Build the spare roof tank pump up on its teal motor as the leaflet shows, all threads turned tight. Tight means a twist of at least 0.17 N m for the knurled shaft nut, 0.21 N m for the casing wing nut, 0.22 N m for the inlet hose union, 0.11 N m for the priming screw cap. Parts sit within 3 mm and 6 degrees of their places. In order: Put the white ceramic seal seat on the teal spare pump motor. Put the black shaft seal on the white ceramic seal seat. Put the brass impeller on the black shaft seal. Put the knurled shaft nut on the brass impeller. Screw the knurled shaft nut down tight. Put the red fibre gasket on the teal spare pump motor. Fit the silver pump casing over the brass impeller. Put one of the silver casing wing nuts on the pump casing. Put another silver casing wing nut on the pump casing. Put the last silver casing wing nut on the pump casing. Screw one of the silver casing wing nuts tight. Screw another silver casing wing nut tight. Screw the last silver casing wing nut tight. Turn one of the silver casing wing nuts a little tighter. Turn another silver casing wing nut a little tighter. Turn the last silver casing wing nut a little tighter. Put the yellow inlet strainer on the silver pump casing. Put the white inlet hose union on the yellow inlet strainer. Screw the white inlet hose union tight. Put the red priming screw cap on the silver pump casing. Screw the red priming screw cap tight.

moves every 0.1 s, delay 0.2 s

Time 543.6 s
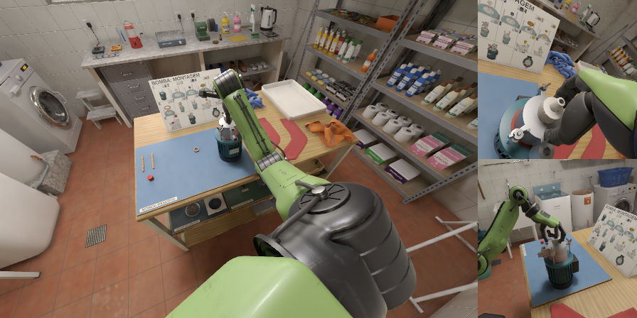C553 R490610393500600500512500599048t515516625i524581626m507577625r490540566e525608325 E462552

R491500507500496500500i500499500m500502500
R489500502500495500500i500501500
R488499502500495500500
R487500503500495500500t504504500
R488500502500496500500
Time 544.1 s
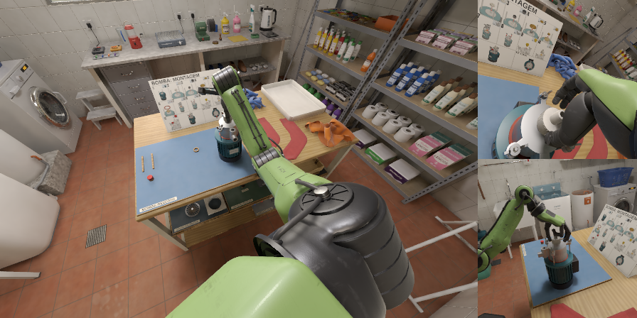C553 R487610398500600500508500600050t512513624i524577626m506578625r490540566e522605327 E462552

R492500492500497500500t504506500
R497500482
R504500484500501500500t500501500
R509499493500504500500t499499500
R511501498500505500500
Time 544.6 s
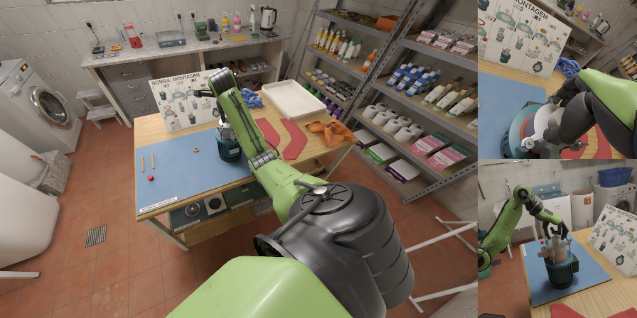C553 R483610394500600500502500600046t516517625i524577626m506579625r490540566e520607326 E462552

R512501498500505500500m500495500
R513500496500505500500t499499500
R513500497500505500500m500495500
R509500507499504500500m499496499
R504500517i499495500m500499500
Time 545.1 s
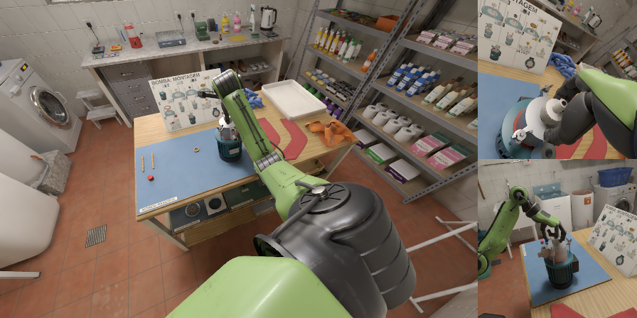C553 R489610393500600501510499599049t515516625i524582626m507578626r490540566e524608325 E462552

R497499515500499500500m500501500
R492500507500496500500m500502500
R489500502500495500500i500501500
R488499502501495500500t503502500
R487500503501495501500t504503500
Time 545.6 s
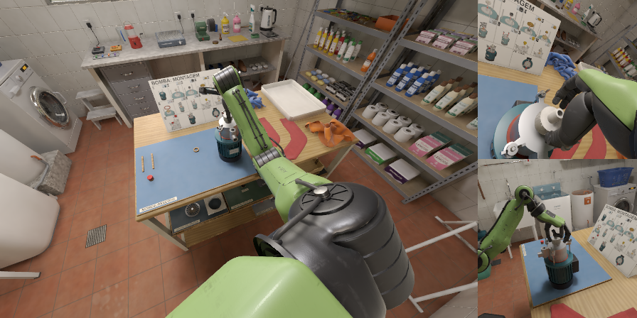C553 R488610398500600499510501600049t512514624i523577626m506577625r490540566e523605327 E462552

R488500502500496500500t504505500
R492500492500497500500t504506500
R497500482
R503500484500501500500t500501500
R508499493500503500500t499499500
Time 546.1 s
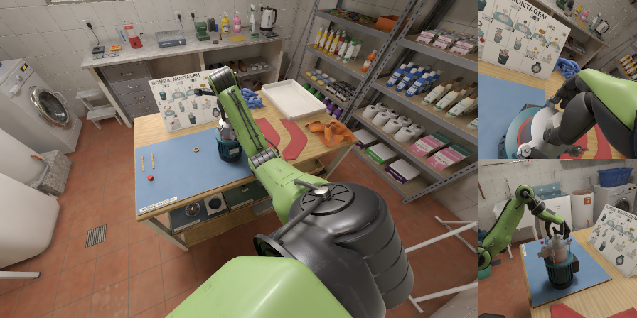C553 R483610396500600500502500600046t516517625i524578626m506578625r490540566e520605326 E462552

R511501498500505500500
R513501498500506500500t499499500m500495500
R513500496499506500500t499499500m500495499
R512500495499505500500m500495499
R508500496500503500500i499496499m499496499
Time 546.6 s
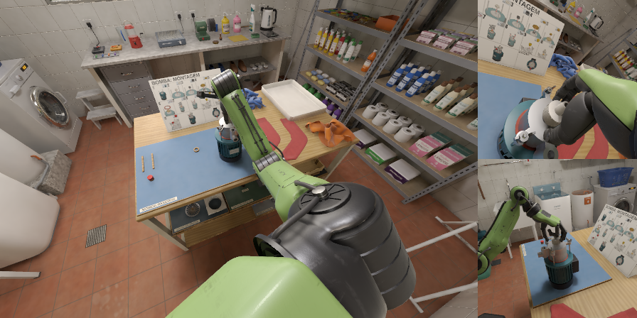C553 R488610393500600500509500600049t516516625i524581626m507580626r490540566e523608325 E462552

Ri499493499m499499500
Ri499492499m500501500
Ri499491499m500502500
Ri499491499
R501499500i499490499
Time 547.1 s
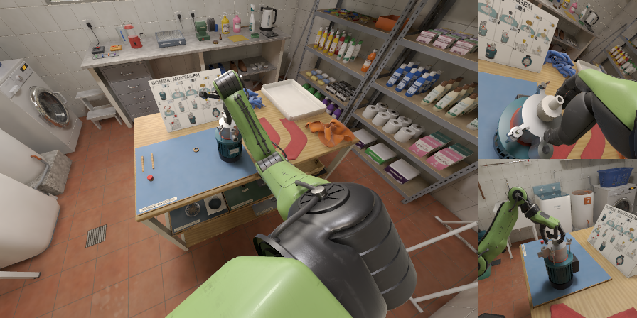C553 R490610392500600500513500599049t515516625i524582625m506577625r490540566e525608325 E462552

R501499509500501500500i499490499
R501498518i499490500
R497498515500499500500
R491499507500496500500i500503501
R488500502500495500500i501506500
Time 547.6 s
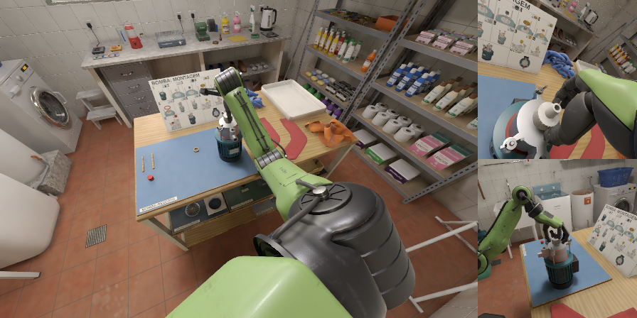C553 R490610398500600500513500599044t515516625i523572625m506578625r490540566e525606327 E462552

R488500502500495500500
R488500503500495500500t503504500
R489500502500496500500
R492500492500497500500t504506499
R497501482t502506499
